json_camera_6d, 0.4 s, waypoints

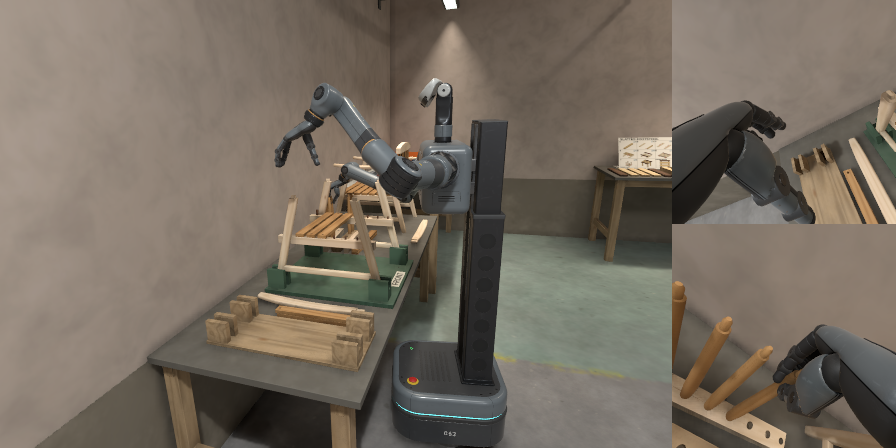R -20 -124 2235, -1 95 32, -94 -12 31, 3, tips 12 41 120, 24 55 124, 6 66 125, -13 54 121. L -121 -200 1285, 4 96 28, 99 1 -16, 96, tips 17 13 122, 29 -106 123, 6 -107 125, -18 -107 121. Base. Camera 703, -4 -96 -27
{"right": {"position": [-0.020, -0.124, 2.235], "rotation": [-0.335, 0.295, -0.895, -0.942, -0.118, 0.314], "gripper": 0.003, "thumb": [0.012, 0.041, 0.120], "index": [0.024, 0.055, 0.124], "middle": [0.006, 0.066, 0.125], "ring": [-0.013, 0.054, 0.121]}, "left": {"position": [-0.121, -0.200, 1.285], "rotation": [0.154, -0.279, 0.948, 0.987, 0.009, -0.158], "gripper": 0.096, "thumb": [0.017, 0.013, 0.122], "index": [0.029, -0.106, 0.123], "middle": [0.006, -0.107, 0.125], "ring": [-0.018, -0.107, 0.121]}, "base": [0.000, 0.000, 0.000]}

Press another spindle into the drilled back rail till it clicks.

{"right": {"position": [-0.020, -0.128, 2.237], "rotation": [-0.333, 0.291, -0.897, -0.943, -0.095, 0.320], "gripper": 0.000, "thumb": [0.023, 0.078, 0.098], "index": [0.022, 0.031, 0.110], "middle": [0.006, 0.048, 0.118], "ring": [-0.013, 0.054, 0.121]}, "left": {"position": [-0.123, -0.201, 1.289], "rotation": [0.155, -0.276, 0.949, 0.987, 0.006, -0.159], "gripper": 0.096, "thumb": [0.017, 0.013, 0.122], "index": [0.029, -0.106, 0.123], "middle": [0.006, -0.107, 0.125], "ring": [-0.018, -0.107, 0.121]}, "base": [0.000, 0.000, 0.000]}
